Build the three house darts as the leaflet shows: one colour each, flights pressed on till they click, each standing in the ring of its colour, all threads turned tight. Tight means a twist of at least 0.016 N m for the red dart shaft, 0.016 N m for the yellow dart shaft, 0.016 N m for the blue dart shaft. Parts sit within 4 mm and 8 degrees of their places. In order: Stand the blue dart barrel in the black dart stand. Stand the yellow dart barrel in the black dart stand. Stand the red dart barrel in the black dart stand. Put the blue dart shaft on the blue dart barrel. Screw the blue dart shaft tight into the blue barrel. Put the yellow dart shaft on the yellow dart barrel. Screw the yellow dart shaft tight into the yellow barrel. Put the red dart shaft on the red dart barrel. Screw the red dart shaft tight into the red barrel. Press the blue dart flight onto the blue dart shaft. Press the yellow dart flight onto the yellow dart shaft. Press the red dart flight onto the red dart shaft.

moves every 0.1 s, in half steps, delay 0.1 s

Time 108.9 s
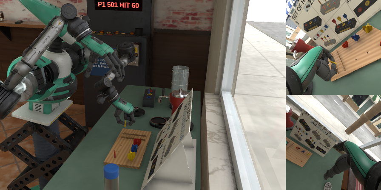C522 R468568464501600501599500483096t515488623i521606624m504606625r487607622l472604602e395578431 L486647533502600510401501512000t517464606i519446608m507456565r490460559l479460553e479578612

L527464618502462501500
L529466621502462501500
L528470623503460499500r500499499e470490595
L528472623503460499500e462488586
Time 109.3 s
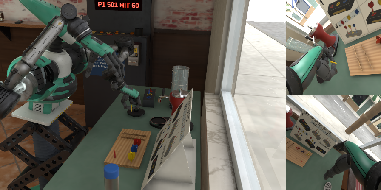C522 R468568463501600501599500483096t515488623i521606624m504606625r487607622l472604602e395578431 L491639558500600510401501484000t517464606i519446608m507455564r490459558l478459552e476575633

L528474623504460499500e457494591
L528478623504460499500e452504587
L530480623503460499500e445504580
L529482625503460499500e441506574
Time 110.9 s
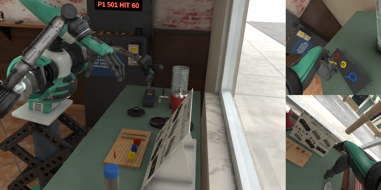C522 R468568464501600501599500483096t515488623i521606624m504606625r487607622l472604602e395578431 L513643655492599507467504406000t517464606i519446608m507455564r490458557l478459552e440584678

L500508500
Le499494502
hold
hold
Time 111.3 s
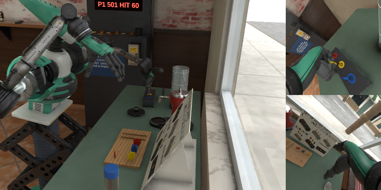C522 R468568464501600501599500483096t515488623i521606624m504606625r487607622l472604602e395578431 L513646655493599507467504406000t517464606i519446608m507455564r490458557l478459552e441584678

hold
L500500500501500496500
L503502499502500494500
L503506499504500495500
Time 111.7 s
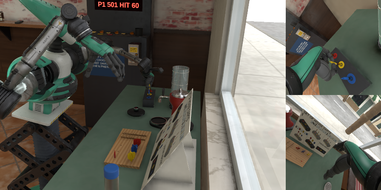C522 R468568464501600501599500483096t515488623i521606624m504606625r487607622l472604602e395579431 L514646655494600507467505406000t517464606i519446608m507455564r490458557l478459552e441584678

L503508499504500495500
L502508501
L500506500
L500502500
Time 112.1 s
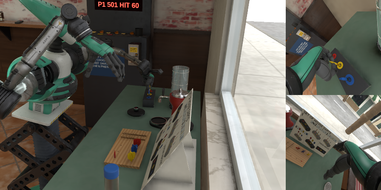C522 R468568464500600501599500483096t515488623i521606624m504606625r487607622l472604602e395579431 L514648655497599510468508406000t517464606i519446608m507455564r490458557l478459552e441585678

hold
hold
L502502501500544500500t502494497i501506496
L503504503500590500500t502490495i502509494
L501504504500606500500m500500499r500499499l500500499
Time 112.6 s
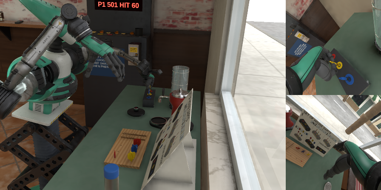C522 R469568463500600501599500483096t515488623i521606624m504606625r487607622l472604602e395579431 L515649655498599510456508411000t517464606i519446607m507455564r490458557l478459552e438586679

L499504502500606500500
L502504501498606499500
L502506501498604499500m500500499r500499499
L502506501498592499500
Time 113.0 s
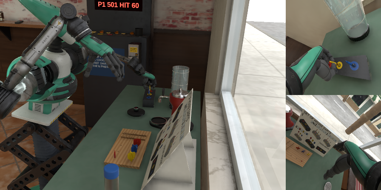C522 R468568464501600501599500483096t515488623i521606624m504606625r487607622l472604602e395579431 L516649656505600508405507468000t518464606i519446607m507455563r490457557l478459551e416590686

L502504501498578499500
L502504501498572499500
L502504501498570499500
L502506501498570499500
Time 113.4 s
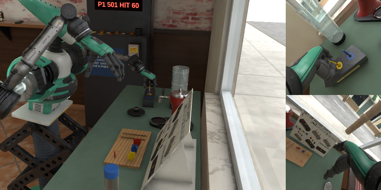C522 R468568464501600501599500483096t515488623i521606624m504606625r487607622l472604602e395579431 L516649655509600504405507530000t518464606i519446607m507455563r490457556l478459551e410590686

L501506498498572499500
L501506498499582502500
L501506498499592502500
L501506496497600501500
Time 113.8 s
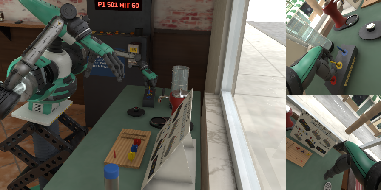C522 R468568463501600501599499483096t515488623i521606624m504606625r487607622l472604602e395579431 L516649655510600499435508575000t518464606i519446607m507455563r490457556l478459551e417589686

L501506496497606501500
L499504496497608501500
L499506496499608502500e616490444
L499506497499608502500
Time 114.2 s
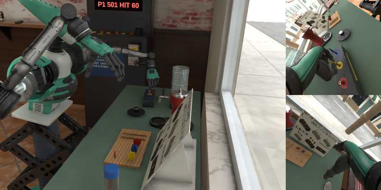C522 R468568464501600501599499483096t515488623i521606624m504606625r487607622l472604602e395579431 L517648654507599492496508600000t518464606i519446607m507455563r490457556l478459551e438587679

L498506499501608503500
L497506497501608504500e582498426
L497506497501606503500
L496504499501576503500
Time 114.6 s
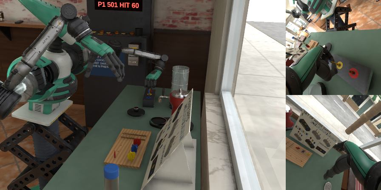C522 R468568463501600501599500483096t515488623i521606624m504606625r487607622l472604602e395579431 L516648653499599489576508565000t518464605i519446607m507455563r490457556l478459551e458586665

L498504499501534503500
hold
hold
L499502502499500491500t501492497i502509495
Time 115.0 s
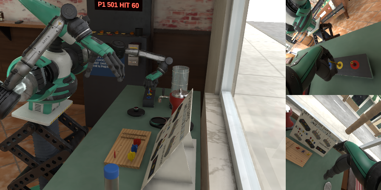C522 R468568463500600501599500483096t515488623i521606624m504606625r487607622l472604602e395578431 L515648653495599491593508536000t518464605i519446607m507455563r490457556l478459551e463586660

L499500502498492482500t501496499i501504498e469484533
L501502503499454485500t500501500i499500500
L502502501500416494500i499499500
L501502503500398500500t500502500i499498500
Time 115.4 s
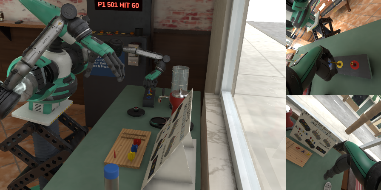C522 R468568463501600501599500483096t515488623i521606624m504606625r487607622l472604602e395578431 L516648653505599491587500549000t518464606i519446607m507455563r490457556l478459551e457584666

L503500503500392500500t500502500i500497500e423502555
L501498504501392498500t500504500i499496500
L499498504499392497500i499496500m500500501r500501501l500500501
L499498504499392497500t500501500i499496500m500501505r500502503
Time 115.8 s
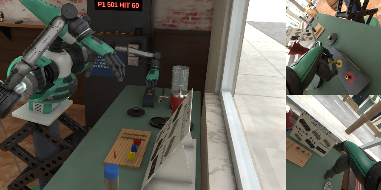C522 R469568464500600501599500483096t515488623i521606624m504606625r487607622l472604602e395578431 L517649654510600498528499596003t518467606i519443607m507455563r490457556l478459551e442585677

L499498504499392497500m500502507r500503504l501502505
L499498502499396497500m500502508r500502506l500501503
L499498502499400497500m500500506r500500504e425518513
L499498502501406498500i500499500m500500502r500500504l500500502
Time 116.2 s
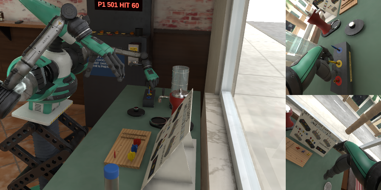C522 R468568464500600501599500483096t515488623i521606624m504606625r487607622l472604602e395578431 L516649655508599506451499587005t518468606i518439607m507457570r490460561l478460555e422588685

L497498501501412498500m500499502
L497498501501414498500r500500502
Re501500498 L497498501501414498500r500500502l500500502e491504501
L497498501501414498500m499500501
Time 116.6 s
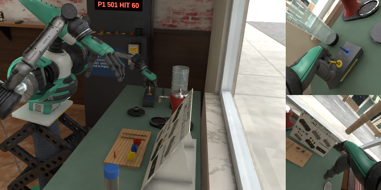C522 R468568464501600501599500483096t515488623i521606624m504606625r487607622l472604602e396579431 L516649656503599510407499537006t518468606i518438607m507457573r490460565l478460557e413590686

L500498500501408498500
L500498500503400499500m500500501l501500501
L498498499503394499500
L496498499502392501500
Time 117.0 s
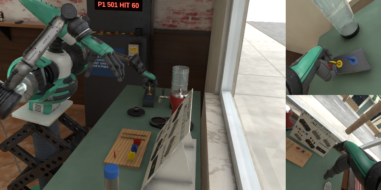C522 R468568464501600501599500483096t515488623i521606624m504606625r487607622l472604602e396579431 L515649656497600509405499469006t518468606i518438607m506457574r490460566l478460559e418589685

L498500499502392501500l500501501e603480469
L499500497504396501500
L499496497504428501500
hold
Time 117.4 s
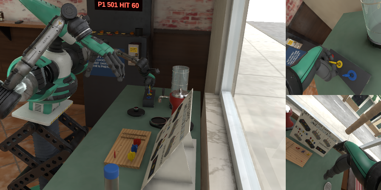C522 R468567464501600501599500483096t515488623i521606624m504606625r487607622l472604602e395578431 L514649656492600504456500410006t518468606i518438607m507457574r490460566l479461560e437586679

L499498502501494503500
hold
Lt500499500i500501500
Lt500495501i500504501
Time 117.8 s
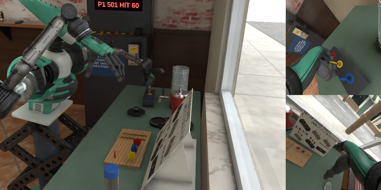C522 R468568464501600501599500483096t515488623i521606624m504606625r487607622l472604602e395578431 L514649655490599503468500405006t518468606i518438607m507457574r490460566l478461560e441586678

hold
Li501505500
Li501506500
Li501506500
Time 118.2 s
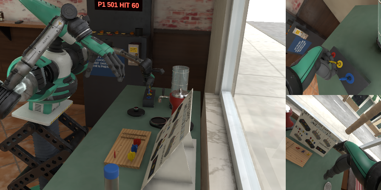C522 R468568464500600501599500483096t515488623i521606624m504606625r487607622l472604602e395578431 L514649655490599503467500405000t518464607i518442608m507457574r490460566l478461560e441586678

Lt500503499i500501499
Lt500498497i500503497m500500499r500500499l500499499
Lt501493495i501506495m500500497r500500497l501500497
Lt501490495i501507496l501499497
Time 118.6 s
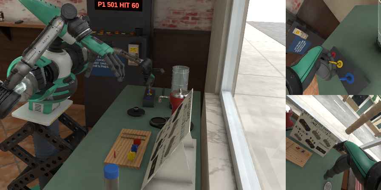C522 R468568464500600501599500483096t515488623i521606624m504606625r487607622l472604602e395578431 L514649655490599503467500405000t517465606i519445608m507457574r490460566l478461560e441586678

Lt501492496m500500497r500500497
L500502500t501491496i501508496m500500497r500500497l501500497
L501504498500502500500m500500497r500500497l500500498
L500504500500536500500i502509496m500500497r500500497l500500498
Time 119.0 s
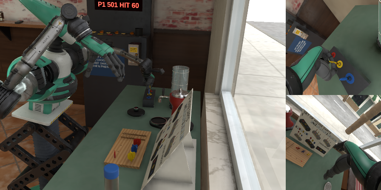C522 R468568464501600501599500483096t515488623i521606624m504606625r487607622l472604602e395578431 L514649655490599503467500405000t518463605i519446607m507457570r490460562l479460556e441586678

L499504502498578499500m500500497r500500497l500500498
L499504502498602499500
L499504502500608500500i500509495m500500497r500499497l500499498
L502504501500608500500
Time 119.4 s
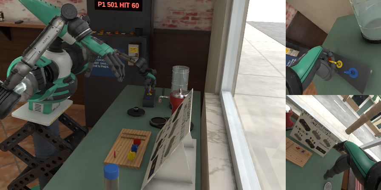C522 R468568464501600501599500483096t515488623i521606624m504606625r487607622l472604602e395578431 L515649656493600507428500431000t517463605i521446608m507456567r491460559l479460553e429587683

L503506499500608500500e426514511
L501504498500600500500m500499498r499499499l500499499
L500504500498592499500
L500504500497586501500
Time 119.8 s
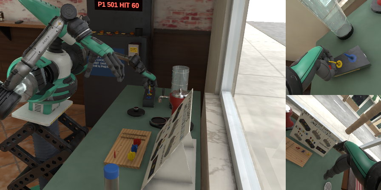C522 R468568463500600501599500483096t515488623i521606624m504606625r487607622l472604602e396579431 L515650656500599511400499502000t517463605i519446607m507456564r490459557l478459552e414590686

L500504500498584499500t502491496m500499499r500498499
L500506500498584499500
L500504500500586500500
L501504498499592502500
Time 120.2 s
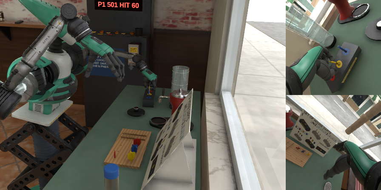C522 R468568463501600501599500483096t515488623i521606624m504606625r487607622l472604602e396579431 L516649655506599508421500561000t517463605i519446607m507455563r490457556l478459551e415589686

L501506498497600501500
L501506498497606501500e588486479
L499504497499608502500
L499504497499608502500e603478456
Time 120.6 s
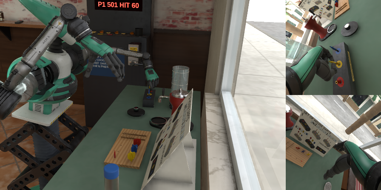C522 R468568463501600501599500483096t515488623i521606624m504606625r487607622l472604602e395579431 L517649654511599502482500598000t517463605i519446607m507455562r490457556l478459551e429588683

L499506497499608502500
L498504499500608500500
L496506499501608503500
L498506499501608503500e570496442
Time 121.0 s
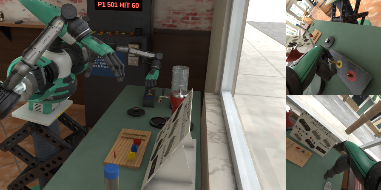C522 R468568463501600501599500483096t515488623i521606624m504606625r487607622l472604602e395578431 L516649653510599493558500581000t517463605i519446607m507455562r490457556l478459551e449585673

L498504499501584503500
L500504500501540503500
hold
L499504502500502500500
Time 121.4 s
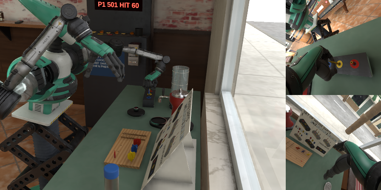C522 R468568463501600501599500483096t515488623i521606624m504606625r487607622l472604602e395579431 L516649653504599490593500537000t517463605i519446607m507455562r490457556l478459551e459584664

hold
hold
L500500500t502494498i501507497
L499496502500492500500t500498499i500502499
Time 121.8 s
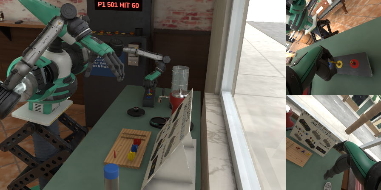C522 R468568463501600501599500483096t515488623i521606624m504606625r487607622l472604602e395579431 L516649653504599490593500536000t517463605i519446607m507455562r490457556l478459551e459584664

L501496503500456500500t500501500i500499500
L502498501503416499500t500502500i500498500
L501498503503398499500t500502500i500498500e435498551
L501496503501394498500t500503500i500498500
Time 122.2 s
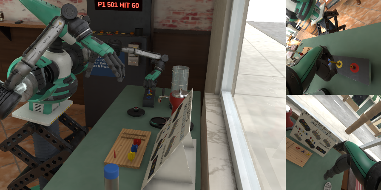C522 R469568463500600501599500483096t515488623i521606624m504606625r487607622l472604602e395579431 L516649653507599492577500564000t517464606i519444608m507455562r490457556l478459551e454585669

L499498502499392497500t500504500i500497499
L499498502499392497500t500502500i499495500m500501504r500502504l500501502
L501498504499392497500m500502507r500501503l501502505
L499498504499392497500t500500501m500501508r500502507l500501504
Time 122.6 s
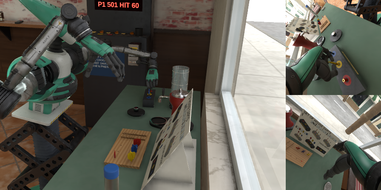C522 R468568464500600501599500483096t515488623i521606624m504606625r487607622l472604602e395579431 L516649654510600500508499600005t517468606i519441607m507455563r490457557l478459552e436586680

L499498502499396497500m500501507r500500504
L499498502499402497500r500500504l500500502
L499496502501408496500r500500502e440514506
L497498501501412496500m499499502r500500502
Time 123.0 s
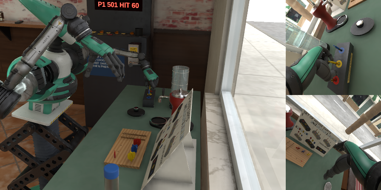C522 R468568464500600501599500483096t515488623i521606624m504606625r487607622l472604602e395578431 L516649655507600507436499577005t517468606i518438608m507457572r490459563l478460556e418589685

L498498499501414498500l500500502
L498498499501414498500r500501501
L497498501501414498500r500501501
L498498499501408498500r500501501l501500501
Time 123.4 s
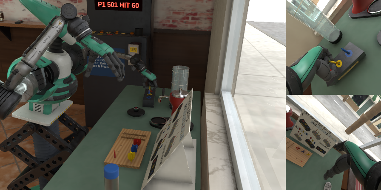C522 R468568464501600501599500483096t515488623i521606624m504606625r487607622l472604602e396579431 L515649656501599510402499522006t517468607i518438608m506456574r490459565l478460558e412590686

L498498499503398499500
L500498500503394499500r500500501
L498498499502394501500l500501501e590488480
L498500499502392501500e602478471
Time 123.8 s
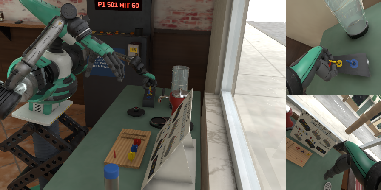C522 R468568464501600501599500483096t515488623i521606624m504606625r487607622l472604602e396579431 L514649656495600508413500451006t517468607i518438608m506456574r490460566l479460559e423589685

L499498497504396501500
L499496497504428501500
hold
L497498501501494503500
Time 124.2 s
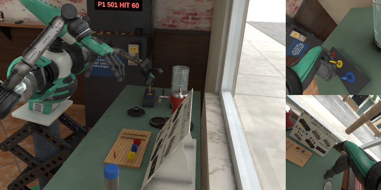C522 R469568463500600501599500483096t515488623i521606624m504606625r487607622l472604602e395579431 L514649655491600503465500406006t517468607i518438608m506456574r490460566l479461560e440585678

hold
L500498500t500498500i500502500
Lt501495500i501505500
hold
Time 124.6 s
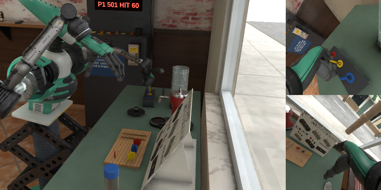C522 R468568464501600501599500483096t515488623i521606624m504606625r487607622l472604602e395578431 L513649655490599503468500405005t517468607i518438608m506456574r490460566l478461560e441585678

Lt500497500i500505500
Li500505500
Lt500499500i501505500
Lt500502499i500501499
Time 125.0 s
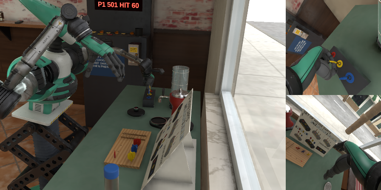C522 R468568464501600501599500483096t515488623i521606624m504606625r487607622l472604602e395578431 L514649655490599503468500405000t518463607i518443608m506456574r490460566l478461560e441585678

Lt501498497i501503497m500500498r500500498l500499498
Lt501494496i501506496m500500497r500500497l501500497
Lt501492496i501507496l501499497
Lt501492496i501508496m500500497r500500497l501499497
